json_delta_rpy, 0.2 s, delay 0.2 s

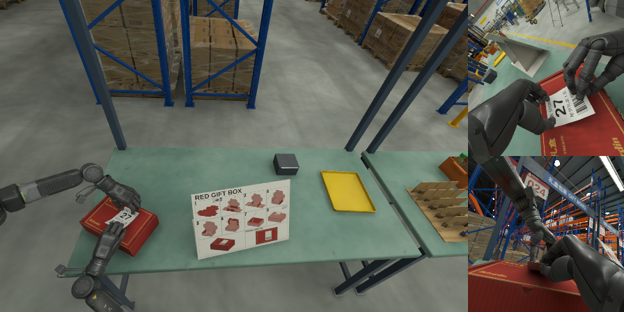R 486 52 113, 88 24 -41, 46 -28 84, 0, tips 15 40 124, 21 50 125, 3 54 126, -12 58 121, -28 53 109. L 568 40 108, 0 0 -100, 1 100 0, 36, tips 15 -21 124, 21 -72 125, 4 -72 125, -12 -73 122, -28 -75 109. Base. Camera 129 -437 1014, 70 8 -71, 20 -97 9

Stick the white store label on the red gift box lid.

{"right": {"thumb": {"thumb_x": -1.1, "thumb_y": -8.2, "thumb_z": 2.0}, "index": {"index_x": 0.9, "index_y": 7.9, "index_z": 3.0}, "middle": {"middle_x": 0.0, "middle_y": 2.1, "middle_z": 0.9}, "ring": {"ring_x": 0.0, "ring_y": 1.1, "ring_z": 0.1}, "little": {"little_x": 0.0, "little_y": 1.1, "little_z": 0.1}}, "left": {"position": {"x": -0.2, "y": -0.2, "z": -0.7}}}
